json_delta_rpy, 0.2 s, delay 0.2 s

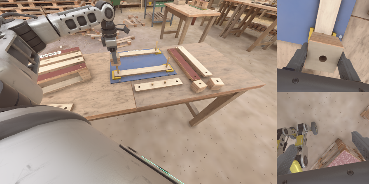R 262 -385 312, 0 0 -100, 0 -100 0, 110. L 470 389 135, 0 0 -100, -77 -64 0, 54. Base. Head 29 52. Camera 106 36 434, 54 30 -78, 48 -88 0

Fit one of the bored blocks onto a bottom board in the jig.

{"left": {"position": {"x": 0.3, "y": 0.1, "z": -25.0}, "grip": 0.40}}
